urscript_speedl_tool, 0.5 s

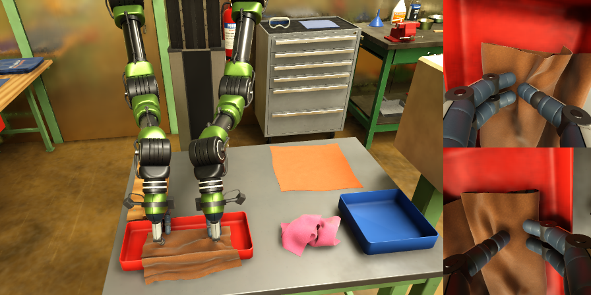R -187 676 620, 0 100 1, 0 -1 100, 16, tips 0 -17 145, 12 15 147, -12 17 147. L -44 677 617, 0 100 1, 13 1 -99, 1, tips 0 9 144, 12 -10 147, -12 -8 145. Base. Camera 1560, -2 54 84, 100 4 0

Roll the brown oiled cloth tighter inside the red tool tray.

speedl(in_tool([0.000, 0.000, 0.000, 0.00, 0.00, 0.00]), a=5) # right
rq_move(215) # right
set_thumb([0.000, 0.000, 0.002]) # right
set_index([0.000, 0.000, 0.000]) # right
set_middle([0.000, -0.005, 0.000]) # right
speedl(in_tool([0.000, 0.000, 0.000, 0.00, 0.00, 0.00]), a=5) # left
rq_move(248) # left
set_thumb([0.000, 0.000, 0.000]) # left
set_index([0.000, 0.000, 0.000]) # left
set_middle([0.000, 0.000, 0.000]) # left
set_base([0.000, 0.000, 0.000])
